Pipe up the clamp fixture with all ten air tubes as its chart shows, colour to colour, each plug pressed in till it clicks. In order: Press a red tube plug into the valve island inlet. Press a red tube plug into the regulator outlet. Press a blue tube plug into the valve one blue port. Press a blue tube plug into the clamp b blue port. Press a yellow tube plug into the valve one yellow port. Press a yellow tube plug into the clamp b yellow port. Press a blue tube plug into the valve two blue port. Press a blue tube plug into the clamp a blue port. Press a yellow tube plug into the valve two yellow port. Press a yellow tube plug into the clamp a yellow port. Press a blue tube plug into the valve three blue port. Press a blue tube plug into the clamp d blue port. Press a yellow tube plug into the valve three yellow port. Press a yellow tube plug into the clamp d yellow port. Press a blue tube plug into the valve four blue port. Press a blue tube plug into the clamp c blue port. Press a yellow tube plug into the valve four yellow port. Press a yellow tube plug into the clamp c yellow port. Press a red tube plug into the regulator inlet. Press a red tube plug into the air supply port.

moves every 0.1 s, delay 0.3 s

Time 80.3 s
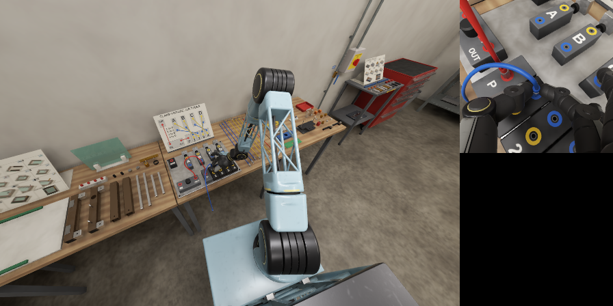C549 R469724417431571511518502598006t500484675i530595676m500513677r470595676e535564383 E483549

hold
hold
R500503500t500518492m500472486
R500501500t500507498m500489496
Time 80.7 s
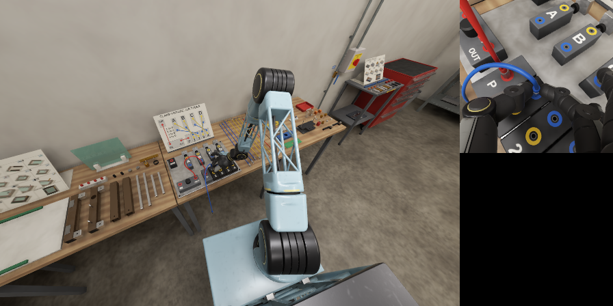C549 R469724417431571511518502598006t500484675i530595676m500513677r470595676e535564383 E483549

Rt500499500m500499500
Rm500501500
R499501500
Rt500500499m500500499
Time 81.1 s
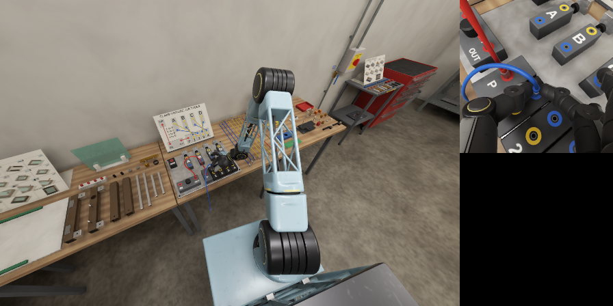C549 R469724417431571511518502598007t500484675i530595676m500514677r470595676e535564383 E483549

Rt500498499m500502499
Rt500496500m500504500
Rt500496500m500504500
Ri500502499r500502499
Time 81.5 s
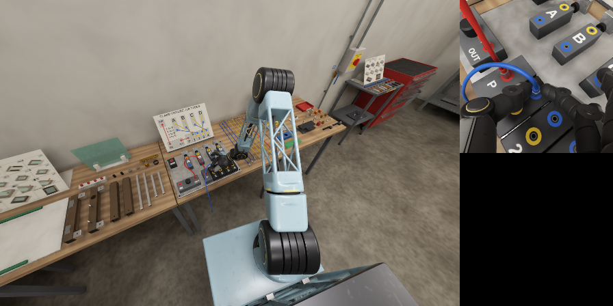C549 R469724417431571511518502598011t500481675i530595676m500516678r470595676e535564383 E483549

Ri500515492m500502500r500515492
R501500500t500499501i500517491r500517491
R503498500i500516490m500502501r500516490
R506495499i500516489r500515489
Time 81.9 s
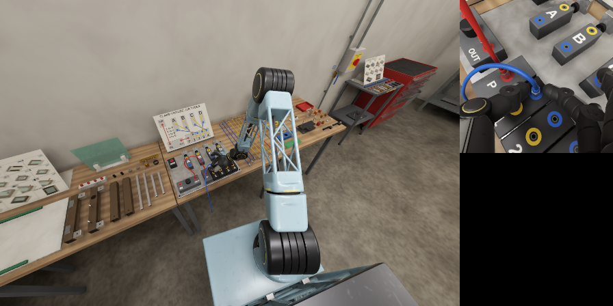C549 R469724417431571511518502598018t500478675i530595676m500519677r470595676e535564383 E483549

R512487498i500513490r500513490
R520479496i500510492
R530469493501497501500r500505496
R537462487500494502500i500504496
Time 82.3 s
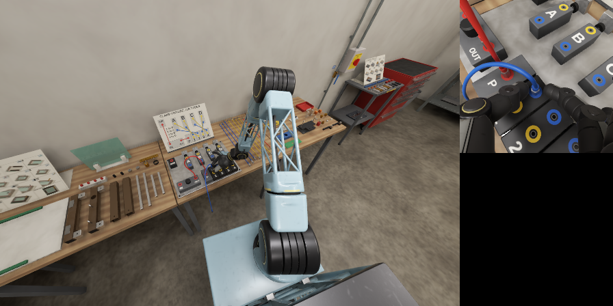C549 R470723416431571511518502598021t500477676i530614665m500521678r470615665e536563382 E483549

R542457481500488503500
R545454474500482503500t500499500i500504496e515467473
R546454468500476504500i500505496e512471474
R543455464500472506500e511477478
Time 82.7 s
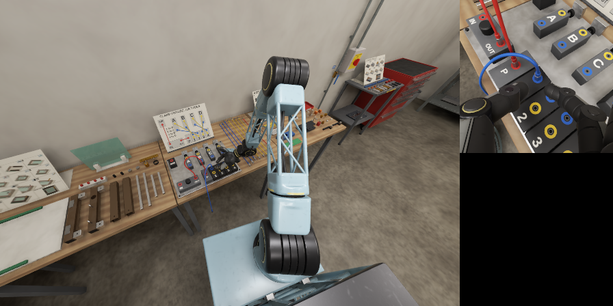C549 R481711413430571510515501599022t500477676i530621660m500522678r470624657e542552375 E483549

R536459463498469506500i500503497
R527464464497467505500
R512474467497464504500
R496482469497462504500
